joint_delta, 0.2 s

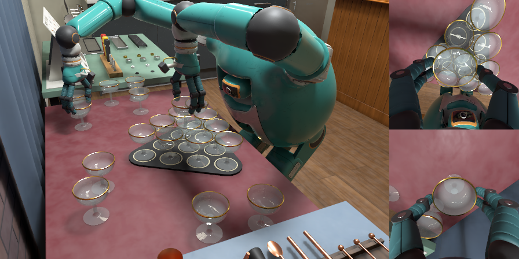R joints 130 76 -106 87 108 -75 -4, 584 -316 812, 0 0 -100, 80 60 0, 77, tips 0 -47 146, 12 46 147, -12 46 147. L joints 139 58 -80 124 -67 85 7, 370 53 912, 1 0 -100, 2 -100 0, 77, tips 0 50 145, 12 -44 147, -12 -44 146. Torso joints 327. Base. Camera 803 760 1290, -48 -73 -49, -84 54 1

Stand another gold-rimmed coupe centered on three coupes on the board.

R500500500500500500500492t500506500i500495500m500495500 L511504511490518514493515t500507500i500491500m500491500
